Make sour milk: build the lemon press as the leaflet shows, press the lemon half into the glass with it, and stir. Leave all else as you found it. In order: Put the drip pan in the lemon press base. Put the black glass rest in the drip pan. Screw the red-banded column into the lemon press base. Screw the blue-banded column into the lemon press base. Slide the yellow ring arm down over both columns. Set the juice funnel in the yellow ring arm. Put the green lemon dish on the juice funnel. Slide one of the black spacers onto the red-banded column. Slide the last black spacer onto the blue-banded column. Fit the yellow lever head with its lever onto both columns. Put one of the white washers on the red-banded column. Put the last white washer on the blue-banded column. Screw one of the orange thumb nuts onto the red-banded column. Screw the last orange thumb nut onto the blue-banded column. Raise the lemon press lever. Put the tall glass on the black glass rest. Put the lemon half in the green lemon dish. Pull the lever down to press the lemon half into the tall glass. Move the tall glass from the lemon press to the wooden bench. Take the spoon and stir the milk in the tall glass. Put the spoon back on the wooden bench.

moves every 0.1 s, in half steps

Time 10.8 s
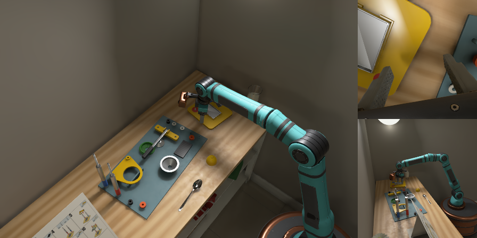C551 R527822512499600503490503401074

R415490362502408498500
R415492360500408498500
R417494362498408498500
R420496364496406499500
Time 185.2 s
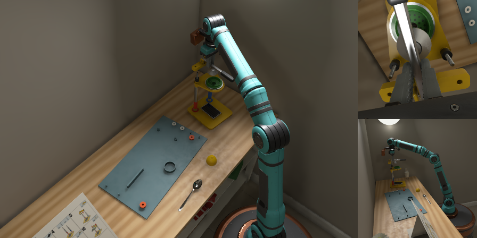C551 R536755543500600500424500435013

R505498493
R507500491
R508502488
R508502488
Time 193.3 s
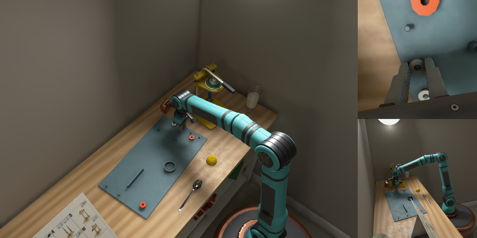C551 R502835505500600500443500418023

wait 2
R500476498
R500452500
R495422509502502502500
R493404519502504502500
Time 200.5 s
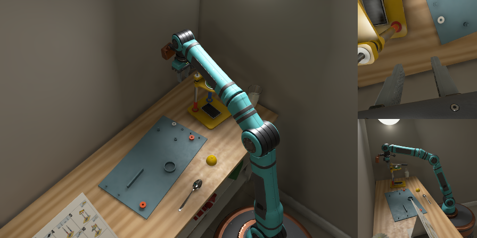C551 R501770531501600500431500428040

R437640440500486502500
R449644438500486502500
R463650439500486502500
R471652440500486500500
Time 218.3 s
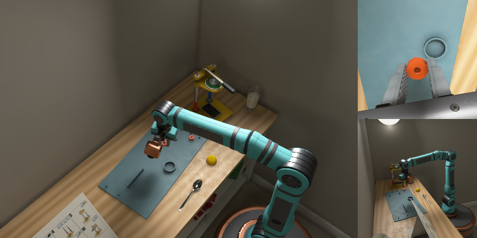C551 R481798457496600501594504467028

R568428647
R570426646
R572426646
R572426646
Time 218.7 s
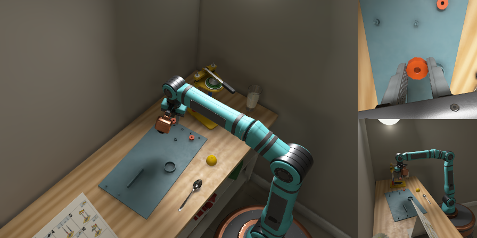C551 R492786481496600501594504467028

R572426644502498498500
R572424644
R573424642499500496500
R575424641
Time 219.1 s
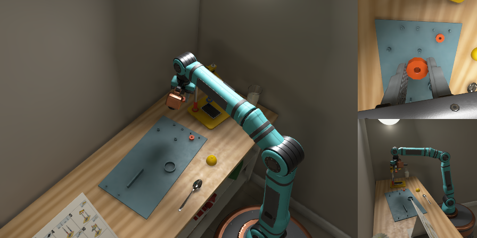C551 R503774505497600501595503468028

R575424641499500496500
R575426637499500496500
R573430629
R561448607499500496500
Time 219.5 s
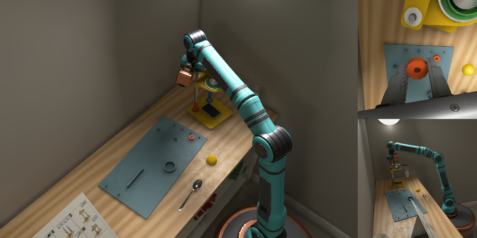C551 R515762527498600500595502468028

R549464581
R528482546
R514492522
hold
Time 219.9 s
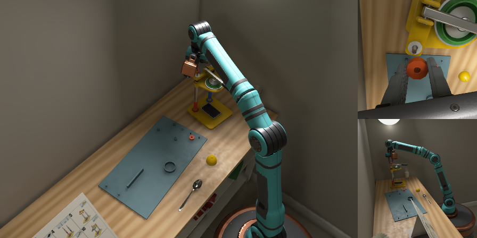C551 R520759536499600500595501468028

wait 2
R500498498
hold
R499498496
R497498496
hold
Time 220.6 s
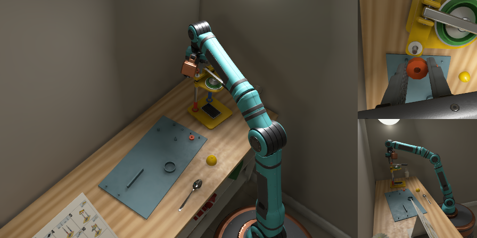C551 R520759536499600500595500468028

hold
R502498498
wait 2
R502498500
R503500504
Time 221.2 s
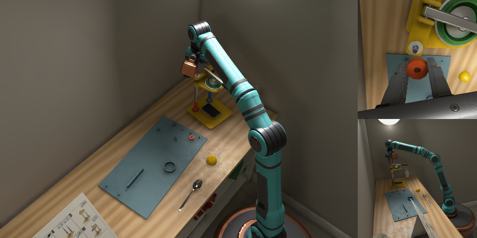C551 R519759536499600500595500468028

R505500507
R506502509
R506502509
R506502509
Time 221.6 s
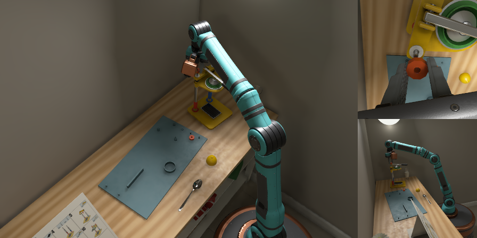C551 R520760537499600500595500468028

R506502509
R506502509
R503504508
R503506504
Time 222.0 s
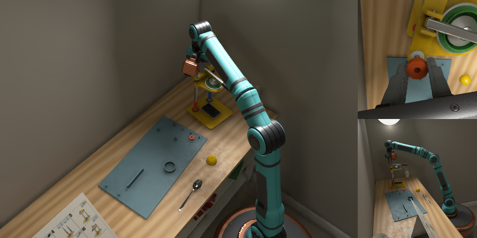C551 R521761539499600500595500468028

R502508500
R502510498
R502510498
R502512498
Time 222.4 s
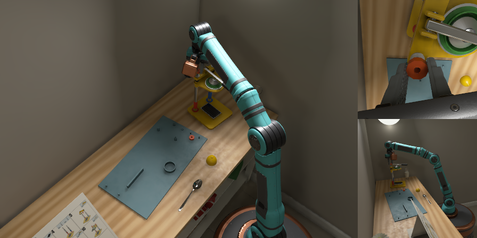C551 R521763539499600500595501468028

R502512498
R502510498
R502510498
R500510500
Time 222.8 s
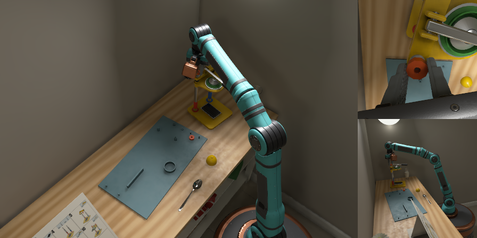C551 R521765539499600500595501468028

R502510500
hold
R502500498
hold
hold
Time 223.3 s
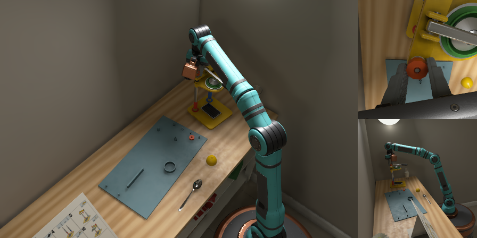C551 R521766539500600500595500468028

R502498498500546500500
R502500498500590500500
R502500498500626500500
R502500498500636500500
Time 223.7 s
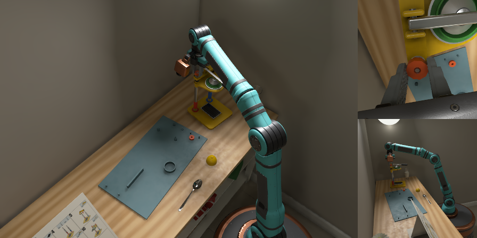C551 R521766539500600500568500427028

R502500498500640500500
R502500498500640500500
R502500498500640500500
R502500498500640500500
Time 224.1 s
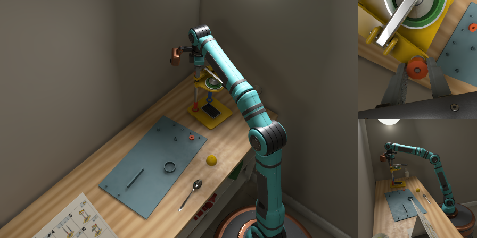C551 R521766539500600500495500400028

R502500498500642500500
R502500498500642500500
R501500496500640500500
R501500496500640500500
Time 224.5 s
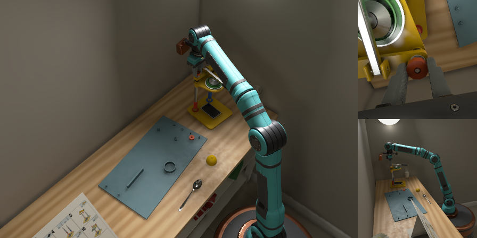C551 R521766539500600500424500435028

R502500498500640500500
R502500498500640500500
R502500498500640500500
R500500498500640500500
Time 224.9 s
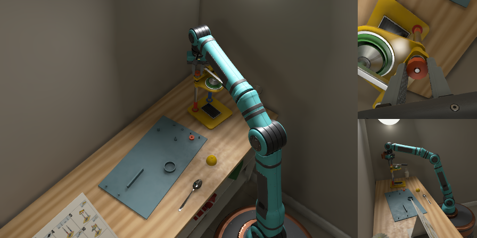C551 R521766539500600500401500511028

R500500498500640500500
R500500498500640500500
R500500498500640500500
R500500498500640500500
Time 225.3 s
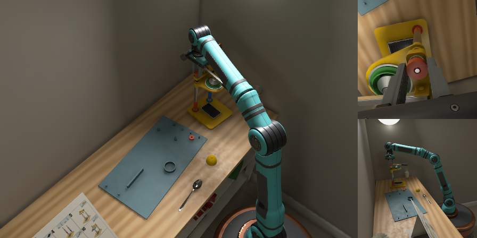C551 R521766539500600500439500579028

R500500498500640500500
R500500498500640500500
R502500498500640500500
R502500498500640500500
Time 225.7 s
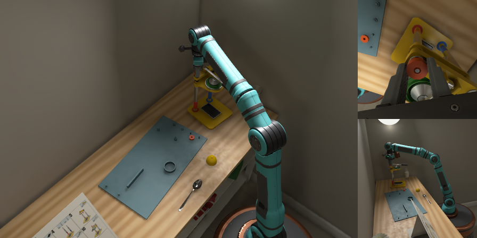C551 R521766539500600500516500599028

R502500498500638500500
R500500498500604500500
R500498498500560500500
hold
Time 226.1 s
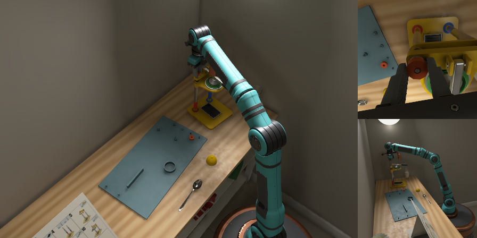C551 R521766539500600500565500576028

hold
hold
hold
R502498498500500500510
R502498498500500500509
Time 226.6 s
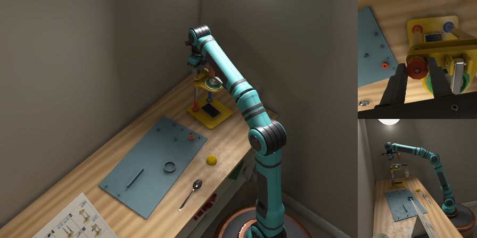C551 R521766539500600500566500575038

hold
R502498498
R502498498500484500500
R500498498500442500500
R500496498500398500500
